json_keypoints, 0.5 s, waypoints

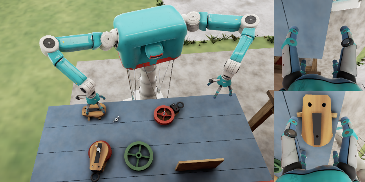R 272 -444 891, 0 0 -100, -55 84 1, 126, tips 0 -73 123, 73 0 123, 0 73 123, -73 0 123. L 416 340 928, -1 -1 -100, -79 -61 1, 126, tips 0 72 123, 72 0 123, 0 -72 123, -72 0 123. Base. Camera 975 -325 1944, -57 13 -81, 28 96 -4
{"right": {"points": [273.0, -444.5, 1010.5, 312.5, -505.2, 890.2, 232.5, -382.9, 890.9], "thumb": [0.0, -72.9, 122.9], "index": [73.0, 0.0, 123.0], "middle": [0.0, 72.6, 122.9], "ring": [-73.0, 0.0, 123.1]}, "left": {"points": [416.8, 340.4, 1047.9, 358.1, 295.1, 928.6, 473.8, 384.3, 927.2], "thumb": [0.0, 72.4, 123.4], "index": [72.2, 0.0, 123.4], "middle": [0.0, -72.2, 123.4], "ring": [-72.3, 0.0, 123.4]}, "base": [0.0, 0.0, 0.000]}

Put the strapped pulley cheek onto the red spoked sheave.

{"right": {"points": [279.5, -452.4, 971.7, 317.8, -513.9, 851.3, 240.3, -390.0, 852.1], "thumb": [0.0, -73.5, 122.8], "index": [73.0, 0.0, 122.9], "middle": [0.0, 72.3, 123.5], "ring": [-72.3, 0.0, 123.5]}, "left": {"points": [417.0, 340.2, 1047.9, 358.2, 294.9, 928.6, 473.9, 384.1, 927.2], "index": [72.1, 0.0, 123.5], "middle": [0.0, -72.1, 123.5], "ring": [-72.4, 0.0, 123.3]}}
